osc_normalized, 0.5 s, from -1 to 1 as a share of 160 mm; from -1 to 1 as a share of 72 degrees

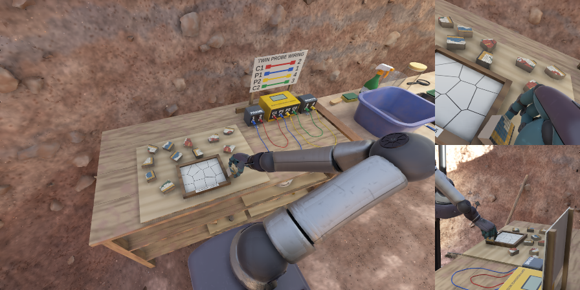R 431 -105 66, 4 33 -94, 100 4 5, 27, tips 15 17 124, 15 75 125, 6 44 67, -10 40 59, -21 39 54. Base. Camera 15 125 784, 62 -23 -75, -34 -94 0

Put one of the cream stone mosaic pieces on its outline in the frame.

[0.005, 0.118, 0.120, -0.180, 0.002, -0.001, 0.74, 0.000, 0.000, 0.000, 0.000, 0.000, 0.000, 0.000, 0.003, -0.016, 0.000, 0.003, -0.006, -0.004, 0.009, -0.012, 0.000, 0.000, 0.000]
